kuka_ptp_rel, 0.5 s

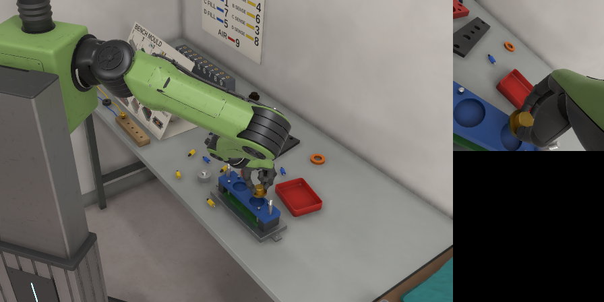R joints -53 78 126 -66 106, 290 -447 117, -3 -14 -99, 76 -64 7, 21, tips 16 29 124, 23 65 125, 6 64 124, -10 43 56. Torso joints 807. Base. Camera -812 -683 1085, 76 23 -60, 31 -95 2

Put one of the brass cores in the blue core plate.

PTP_REL {A1 -0.54, A2 -0.60, A3 -1.09, A4 2.51, A5 -0.06}
GRIP(5.6)
